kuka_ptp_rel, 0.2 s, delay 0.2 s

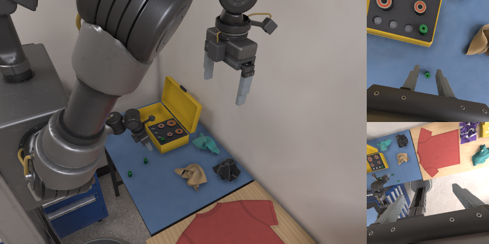R joints 161 22 -138 95 -80 61 140, 446 -281 740, 0 0 -100, 0 -100 0, 110. L joints -2 5 -11 105 -10 -86 22, 451 211 107, 30 0 -95, 0 -100 0, 38. Torso joints 931. Base. Camera 88 -672 1072, 41 64 -65, 85 -52 3

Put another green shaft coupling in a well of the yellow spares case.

R: PTP_REL {A1 0.08, A2 0.26, A3 0.00, A4 0.23, A5 0.02, A6 -0.12, A7 0.04}
L: PTP_REL {A1 0.49, A2 2.02, A3 -4.22, A4 -4.46, A5 2.72, A6 4.55, A7 1.76}
